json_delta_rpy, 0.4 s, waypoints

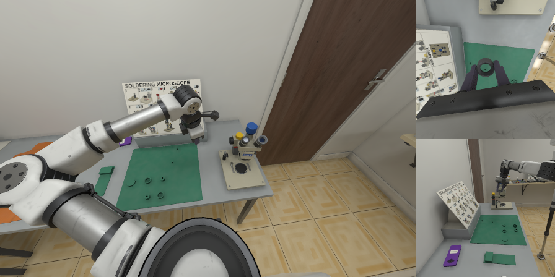R 670 -10 258, 27 -5 -96, -93 -29 -25, 35. Base. Camera 250 -11 679, 69 -9 -72, -13 -99 0

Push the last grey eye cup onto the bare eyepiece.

{"arm": {"position": {"x": -26.4, "y": -47.0, "z": 20.0}, "rotation": {"roll": 9.3, "pitch": -1.6, "yaw": -29.7}, "grip": 0.00}, "base": {"forward": -0.1, "left": 0.0, "turn_left": 0.0}}
